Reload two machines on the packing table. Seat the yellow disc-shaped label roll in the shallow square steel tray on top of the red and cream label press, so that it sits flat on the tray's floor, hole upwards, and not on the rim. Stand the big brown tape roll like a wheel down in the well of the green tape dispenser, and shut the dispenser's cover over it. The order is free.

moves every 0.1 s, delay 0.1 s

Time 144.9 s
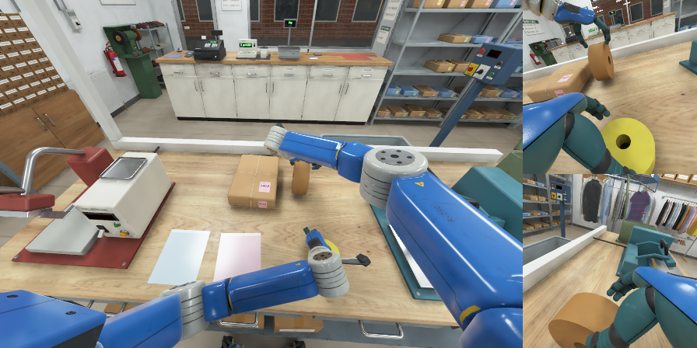C542 R539625403507588546599500484065t515508625i521587626m504590625e556564318 L547653325540591514533500405096t515511622i521393622m504389622e455625280 E503542

R501514506 L506514501i500496499e502496508
R501512505i500502500 L506512501m500498500e502495509
R500506503 L503507501
hold
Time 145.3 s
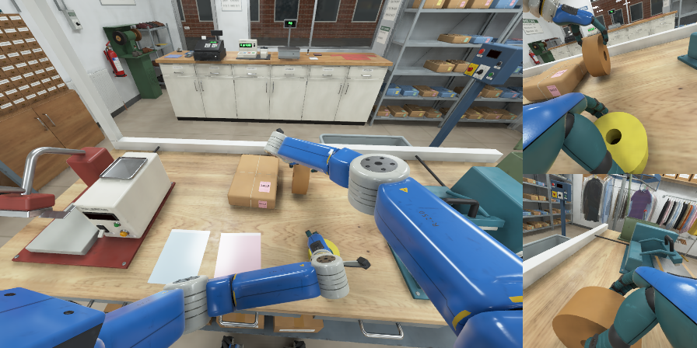C542 R539630406507588547599500484074t515502624i521592625m504591625e552567318 L549658326540591514533500405096t515517620i521389621m504388622e456624282 E503542

hold
R500498498
hold
hold
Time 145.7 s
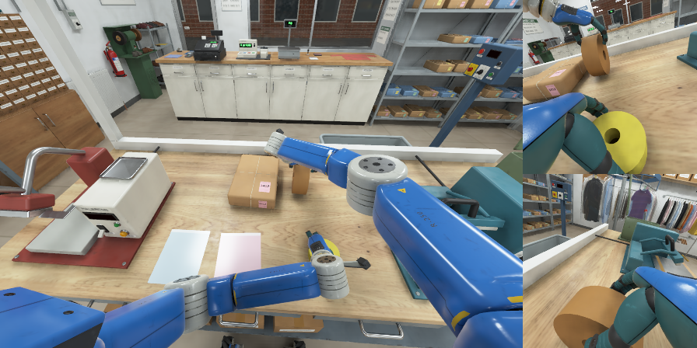C542 R540630406507588547599500484075t515502624i521592625m504591625e552568318 L549658326540591514533500405096t515517620i521389621m504388622e456624283 E503542

hold
Rt500505500i500495500m500495500 Lt500496503i500504503m500505503
hold
Rt500505500i500495500m500495500 Lt500495503i500506503m500505503
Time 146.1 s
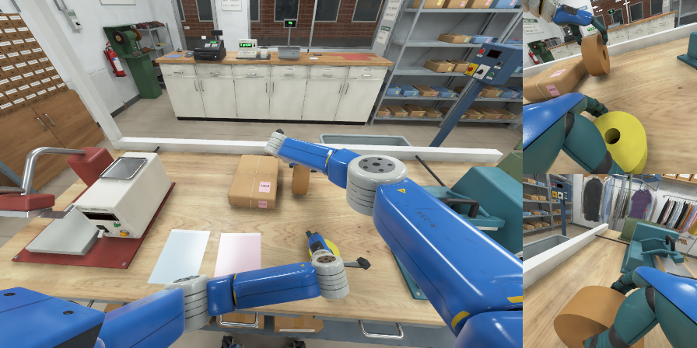C542 R539630406507588547599500484068t515505624i521588625m504588625e552568318 L549658326540591514533500405096t515515622i521390623m504391624e456624282 E503542

Rt500505500i500495500m500495500 Lt500494502i500508503m500506501
Rt500504500i500495500m500495500 Lt500494502i500506502m500506500
Rt500504500i500495500m500495500 Lt500499500i500499500
Rt500504500i500495500m500495500 Li500499500m500505500
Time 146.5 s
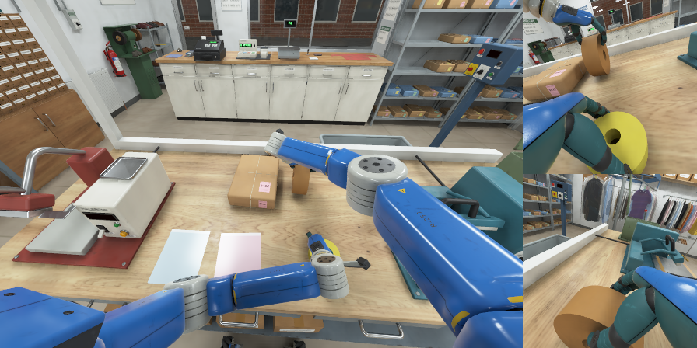C542 R540630406507588547599500484059t515509624i521583625m504583625e552568318 L549658326540591514533500405096t515512623i521395625m504398625e456624282 E503542

Rt499500500i500499500m500499500 Lm500505500
Rt501514499i500492499m500496499 Lt500501500m500505500
Rt502529495i500483498m500491498 Lt500487503i500504501m500502500
Rt503539491i499476496m500487497 Lt500471505i500514504m500506501
Lt501456502i499523504m500511500
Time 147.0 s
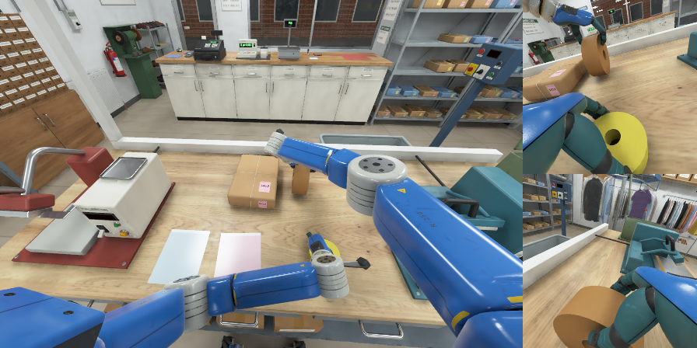C542 R539630406507588547599500484055t515512624i521581625m504582625e552568318 L549658326540591514533500405096t515513623i521396625m504401625e456624282 E503542

R499496498t503539490i499473495m500484497 L499497499t501456500i499526504m500516500
R499489498 L499490499t501458500i499528504m500517500
R500479499 L499481500
R500465497i500474494m501485496 L496468500i499526504
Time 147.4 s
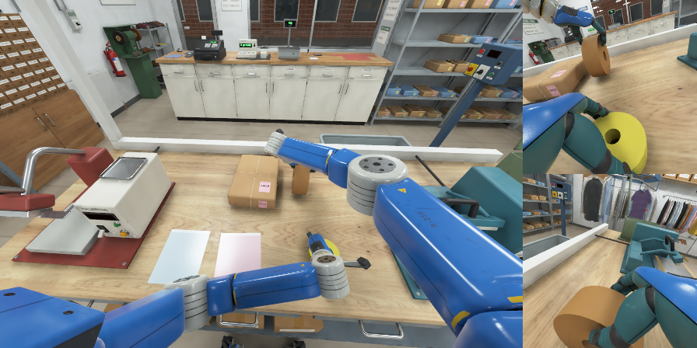C542 R539629406507588546599500484054t514512624i521580626m504581626e552567318 L549656326540591514533500406094t515507624i522397625m504401626e456624282 E503542

R500455494 L490458501t503456501m501514500e496493512
R499447488 L481454503
R499444485 L473453506
R499447484 L470457507
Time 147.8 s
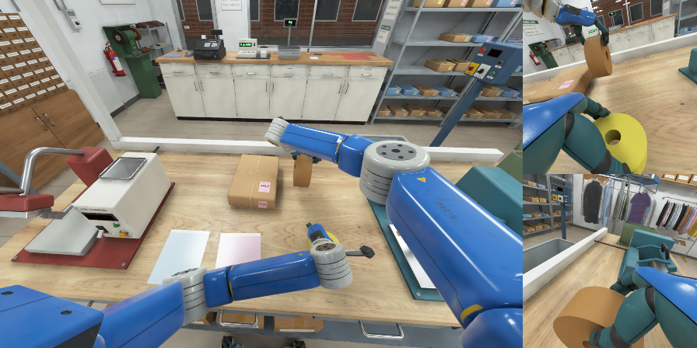C542 R539615404507588547599500484054t514512625i521580626m505581626e558559318 L545642327540591514533500405094t514509624i522398625m504401626e454622286 E503542

R500453484t506540489i499475494 L470462508
R500464487 L476471506e486494511
R500474490 L483480503
R499485494 L492489501
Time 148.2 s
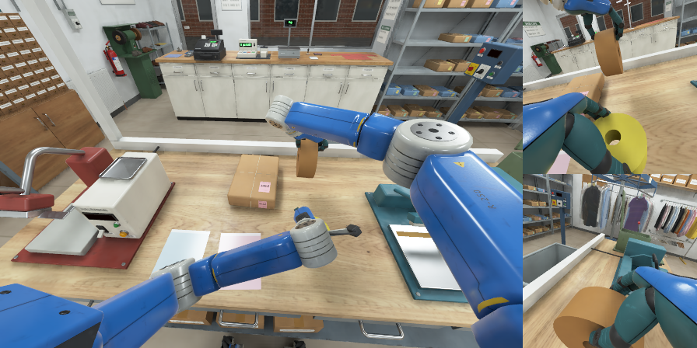C542 R540597399507588547599500485054t514512625i521580626m505581625e566548318 L534627331540590514532500405094t514509624i522398625m504401626e447619291 E503542

hold
Lt504456501i498524504
hold
hold
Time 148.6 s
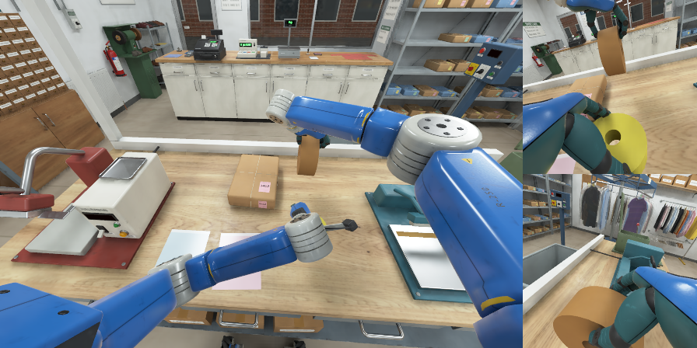C542 R540595398507588547599500484054t515512625i521580625m505581625e566547318 L533625332540591514533500405094t515509624i522398625m504401626e447619291 E503542

hold
hold
R498495495 L499497496
hold
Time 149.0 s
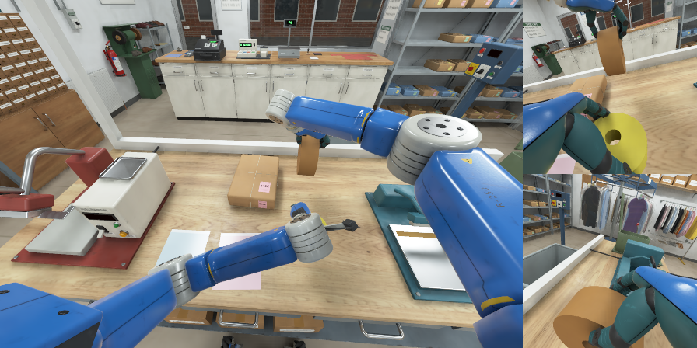C542 R540595398507588547599500484054t515512625i521580625m505581625e566547318 L533625331540591514533500405094t515509624i522398625m504401626e447619291 E503542

hold
hold
R504488496500499500500 L489495501
R510479494500498500500t506540489 L478492505501499500500
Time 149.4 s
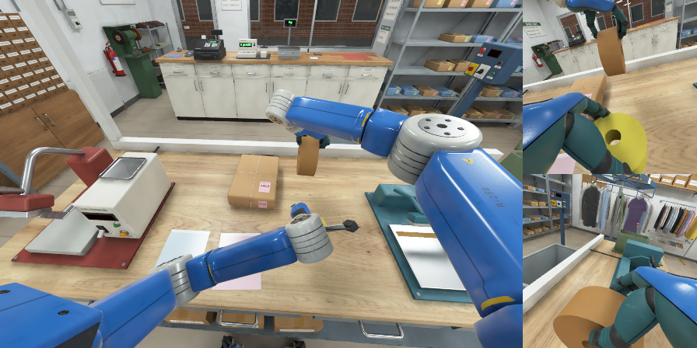C542 R540594398507588546599500485054t515512625i521580625m505581625e567547317 L532625331540591514533500405094t515509624i522398625m504401626e446619291 E503542

R519467491500497500500 L464489509501498500500
R525461488500495500500e528476489 L455486512501497500500e466499501
R532458486499494499500e534472485 L448484514500496500500e461497500
R536460485499493499500e536475482 L446484514500496500500e461496498
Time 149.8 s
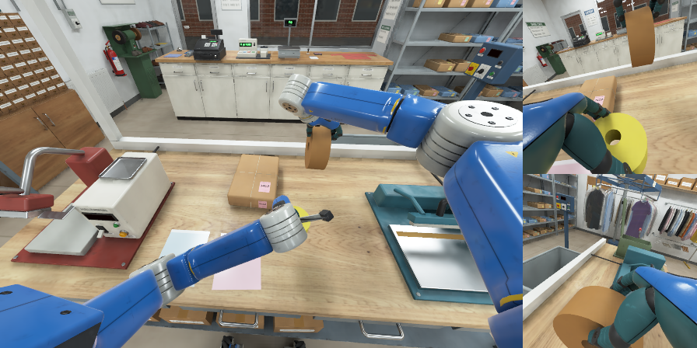C542 R550582395504588546600500491054t516512625i521580625m505581625e579538313 L515620337540590516536500407094t515509624i522398625m504401626e434619291 E503542

R541465485499493500500e540481478 L446484515501496500500e461496496
R544469484499492500500e541485475 L446484516501496500500e462495495
R547475483499492500500e540489472 L447484516501496500500e463493494
R548479483499492500500e540492469 L447484515501496500500i498525504e464492492
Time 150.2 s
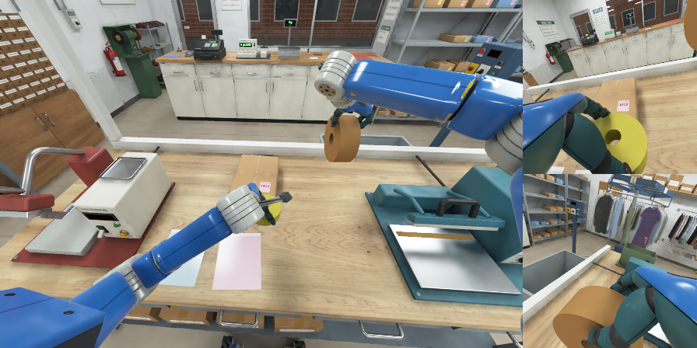C542 R568571390499589545600499502054t516512625i521580625m505581625e596531303 L493615344539590518541501409094t515509624i521398625m504401626e418617288 E503542

R550485482499491500500e538495467 L446484515501496500500e465492490
R550488482499491500500e536497465 L446483515500496500500e467491490
R548492482498492500500e531499465 L446484515500496500500e468490489
R542492484499493500500e526502470 L447484515501496500500e469489489
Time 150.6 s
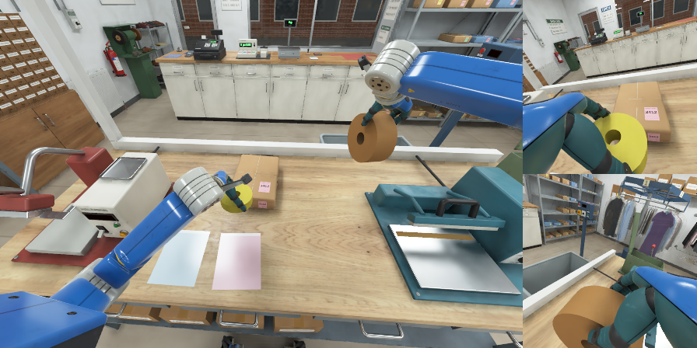C542 R588567384494590543599500514054t516512625i521580625m505581625e611530288 L472609351538590521546501411094t516509624i521398625m504402626e404614284 E503542

R532493487499494500500 L445484516501496500500
R521493490500496500500 L445484516501496500500
R508494494500498500500 L445484515501496499500
R501495497 L444485515501496499500
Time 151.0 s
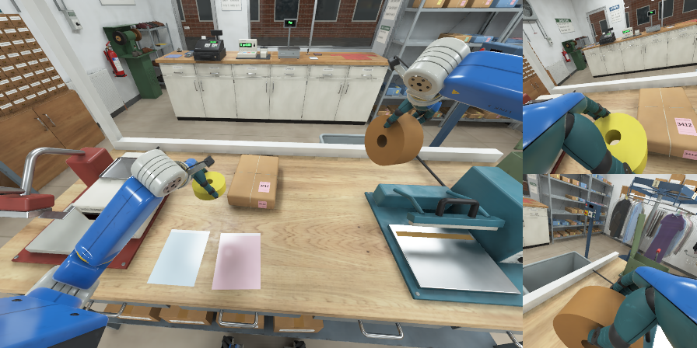C542 R598567380491590542598500521054t516512625i521580625m505581625e617531281 L450603359538590523550501414094t516509624i521398625m504402626e393609279 E503542

L444485516501496500500
L445485516501496500500
L446485515501496500500
L446486515501496500500
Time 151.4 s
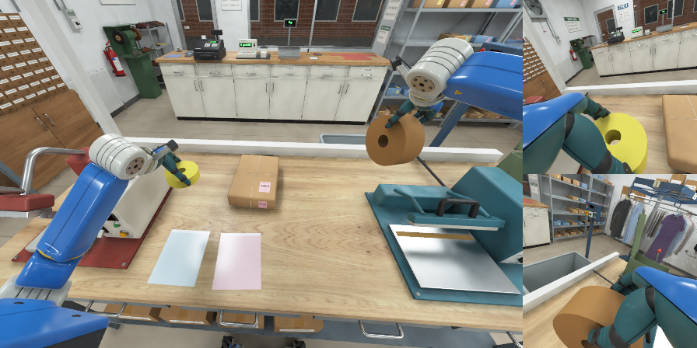C542 R598567381491590542598500521054t516512625i521580625m505581625e617531280 L428598366537589526555502416094t516509624i521398625m504402626e386604275 E503542

L445489515501496500500
L444491515501495500500
L444493515501495500500e488487497
L445495515501496500500
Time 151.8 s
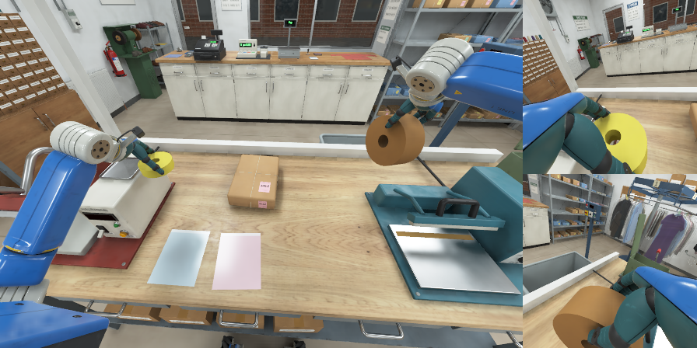C542 R598567381491590542598500521054t516512625i521580625m505581625e617531281 L409595372536589528559502419094t516509624i521398625m504402626e382601273 E503542

L444497516501496500500
L445498516501496500500
L448500515501496500500
L451501513501496500500
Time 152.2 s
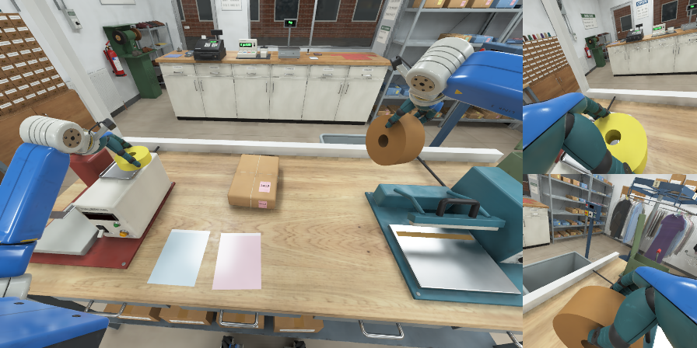C542 R599567381491590542598500521054t516512625i521580625m505581625e617531281 L384595380534589531563502423094t516509624i521398625m504402626e379595273 E503542

L462501509
L474499505501498500500
L487498501
Rt503540489m500486497 L496498499
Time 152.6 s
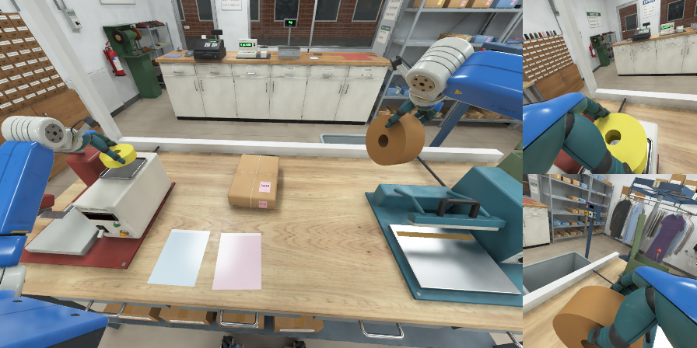C542 R599567381491590542598500521054t516512625i521580625m505581625e618531280 L373596384534588532566502425094t516509624i521398625m504402626e378593275 E503542

hold
hold
hold
hold
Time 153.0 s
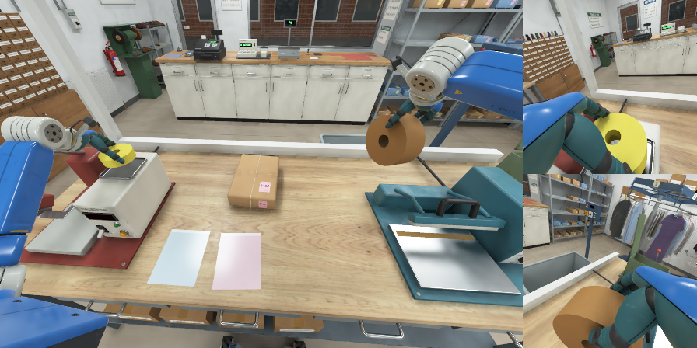C542 R599567381491590542598500521054t515512625i521580625m504581626e617531280 L373596384534588532566503425094t515509624i521398625m504402626e378593275 E503542

R500495497 L500497497t501456501
hold
L500497497
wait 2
L500505496
L500511495499499499500
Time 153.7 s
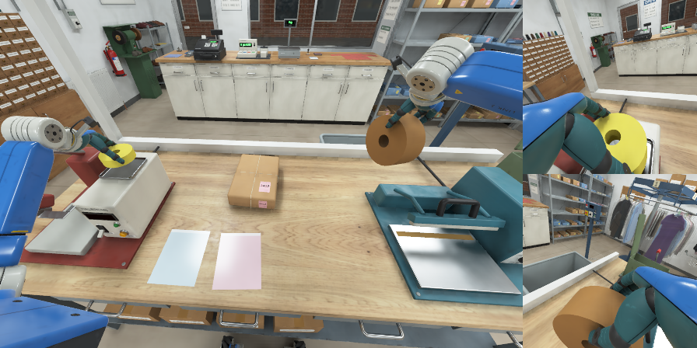C542 R599567381491590542598500521054t515512625i521580625m504581626e617531280 L373596384534588532566503425094t515509624i521398625m504401626e378593275 E503542

L500514495
L499512495
L499510496
L500508497
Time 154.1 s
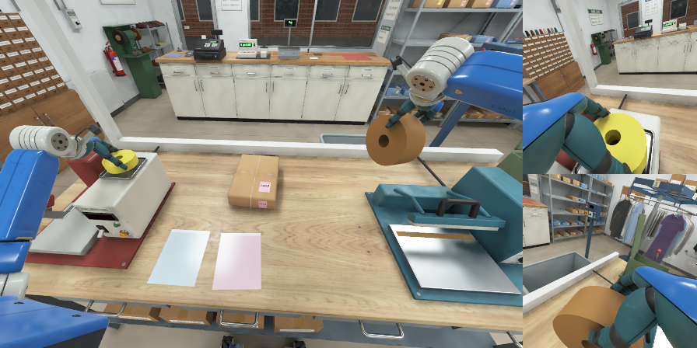C542 R599567381491590542598500521054t515512625i521580625m504581626e617531280 L373603383534588532566501425094t515509624i521398625m504401626e379596272 E503542

L500507497
L500506497
L499502498t503457501i498526504m502513499
hold
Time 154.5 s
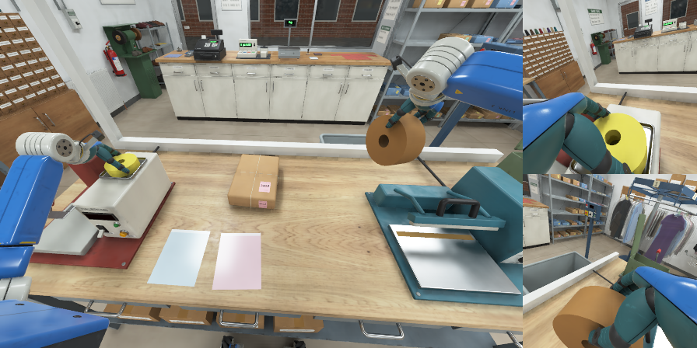C542 R599567381491590542598500521054t515512625i521580625m504581626e617531280 L373606383534588532566501425094t515509624i521398625m504401626e379597272 E503542

L500498498
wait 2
Lt501478503i499513503m501507500
Lt499500500i500499500m500500501
Lt500502500i500498499m500498500
Lt500503499i500495498m500496500
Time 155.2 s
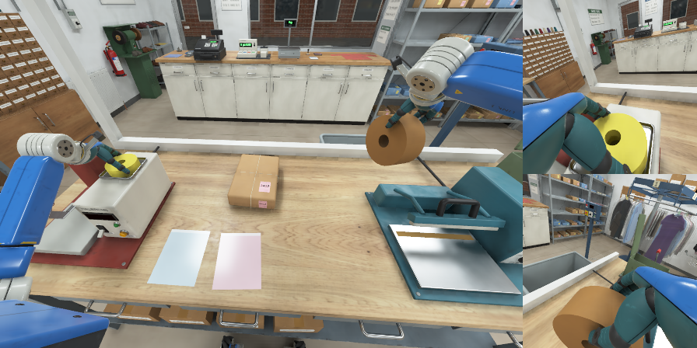C542 R599567381491590542598500521054t515512625i521580625m504581626e617531281 L373606383534588532566501425096t514512623i521397625m504400626e379598272 E503542

Lt501506497i500486493m500488496
Lt501510495i500488493m500488496
Lt501506497i500487493m500491497
Lt500502499i500499499
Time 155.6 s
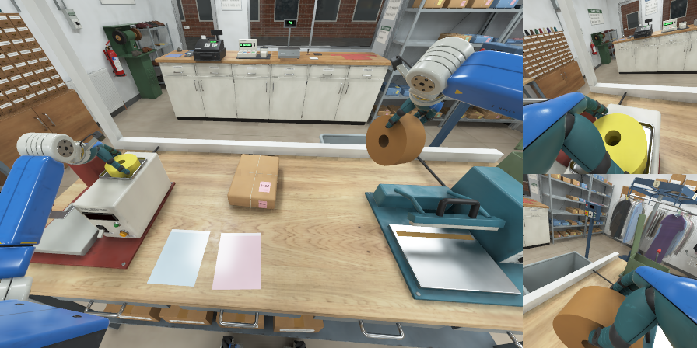C542 R599567381491590542598500521054t515512625i521580625m504581626e617531281 L373606383534588532566501425096t515520619i521386620m504389623e379597272 E503542

Li500502501
hold
L499493498t500499500
L499484497
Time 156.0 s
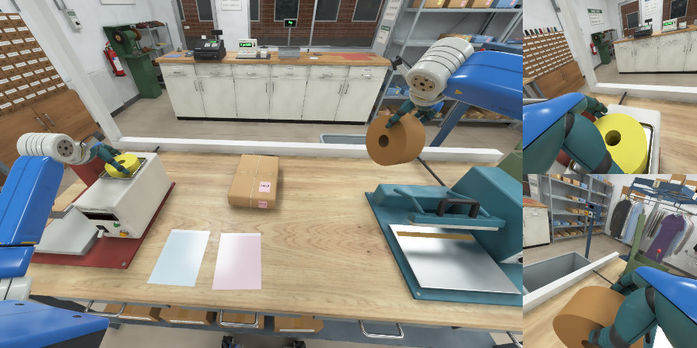C542 R599567381491590542598500521054t515512625i521580625m504581626e617531281 L373605383534588532566501425096t515519620i521388621m504388623e379597272 E503542

L502472495i500501500
L507463490
L513461482
L520465474
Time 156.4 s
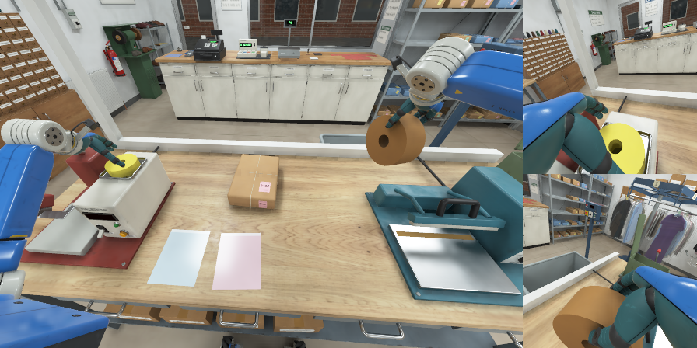C542 R599567381491590542598500521054t515512625i521580625m504581626e617531280 L375595381534588532566501425096t515518620i521389621m504388623e378594273 E503542

L521473473
L517481478
L510487486
L504494493
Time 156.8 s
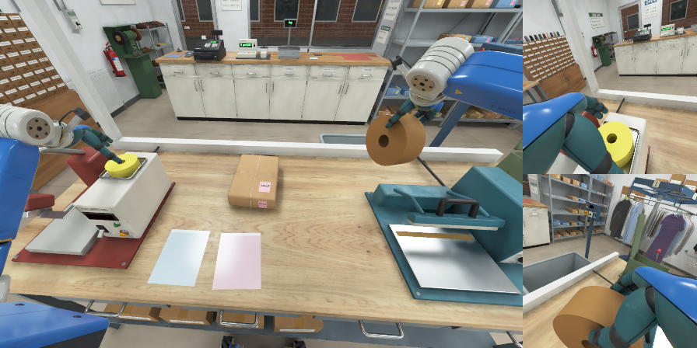C542 R599566381491590542598500521054t515512625i521580625m504581626e617531281 L383585372534588532567502425096t515518620i521389621m504388623e375593270 E503542

hold
hold
Rt505540489
hold
